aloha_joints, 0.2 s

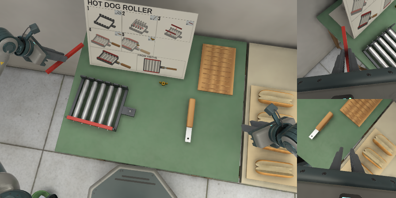R joints 97 92 -91 136 -91 74 15, 431 -415 1000, 30 17 -94, 50 -87 0, 24. L joints 44 51 -27 103 -103 91 -5, 638 329 946, 27 -39 -88, -64 -76 14, 12. Torso joints 702. Base. Camera 208 -88 1911, 29 4 -96, 13 -99 -1
[0.762, 0.883, -0.469, 1.800, -1.796, 1.584, -0.083, 0.10, 1.685, 1.605, -1.589, 2.372, -1.594, 1.300, 0.257, 0.19, 0.702, 0.000, 0.000, 0.000]

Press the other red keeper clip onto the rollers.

[0.771, 0.893, -0.472, 1.826, -1.702, 1.630, -0.263, 0.00, 1.684, 1.605, -1.590, 2.372, -1.595, 1.299, 0.257, 0.19, 0.702, 0.000, 0.000, 0.000]
